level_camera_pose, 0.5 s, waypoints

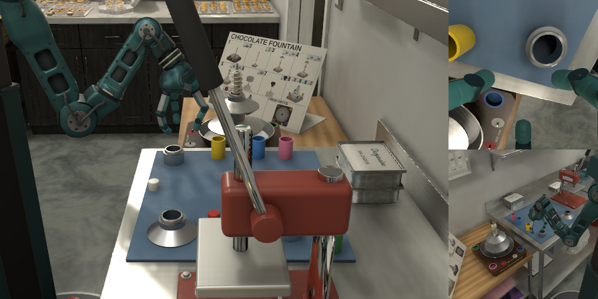R -111 487 1179, 0 100 0, -98 0 22, 66, tips 0 -42 153, 36 21 153, -36 21 153. Base. Camera 1458, 0 43 90, 100 0 0
R472622545500600500402500522066t500500500i500500500m500500500 B500500500

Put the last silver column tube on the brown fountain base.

R468625533500600500403500523067
